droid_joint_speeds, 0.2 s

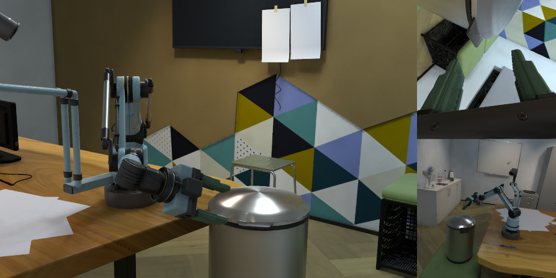R joints 42 55 121 65 106 -36, 465 -173 135, 38 83 -41, -29 53 80, 60. Camera 1048 -952 464, -61 77 -19, 78 62 1

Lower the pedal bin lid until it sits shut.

done
